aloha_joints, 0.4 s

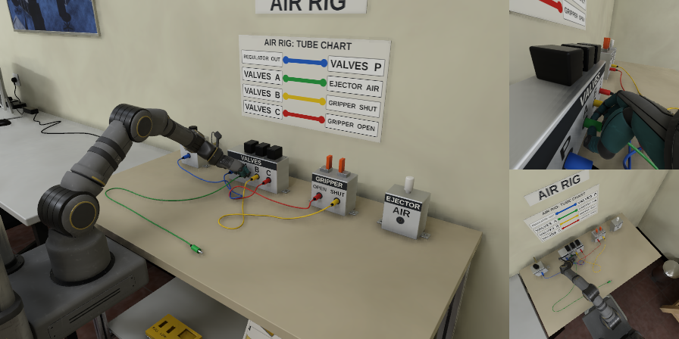R joints -6 48 9 76 109 -56 -19, 660 -17 39, 63 -4 -78, -7 -100 0, 3, tips 11 27 90, 15 47 93, 5 38 54. Torso joints 508. Base. Camera -292 -836 602, 71 58 -40, 62 -78 -3
[-0.097, 0.839, 0.152, 1.325, 1.907, -0.969, -0.333, 0.03, 0.011, 0.027, 0.090, 0.015, 0.047, 0.093, 0.005, 0.038, 0.054, 0.508, 0.000, 0.000, 0.000]

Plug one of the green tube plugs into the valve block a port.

[-0.097, 0.803, 0.150, 1.379, 1.895, -0.956, -0.311, 0.00, 0.017, 0.046, 0.078, 0.020, 0.024, 0.074, 0.005, 0.038, 0.053, 0.508, 0.001, 0.000, 0.000]
